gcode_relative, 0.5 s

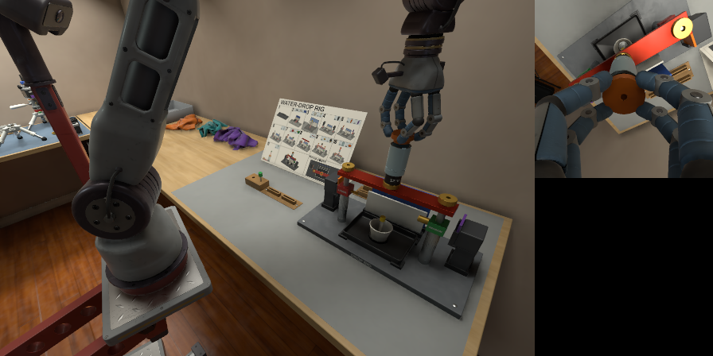R 852 -211 1088, 1 -1 -100, 30 95 0, 22, tips 19 -19 146, 18 20 145, -18 20 146, -18 -20 145. Base. Camera 355 -488 1291, 42 75 -52, 85 -52 -6

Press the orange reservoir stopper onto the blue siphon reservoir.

G91 G1 X-1.3 Y-2.0 Z-4.4 A0.1 B1.0 C0.0 S7.5
M100 (index) 1.0 0.0 0.0
M100 (middle) 1.0 0.0 0.0
M100 (ring) 1.0 0.2 -0.2
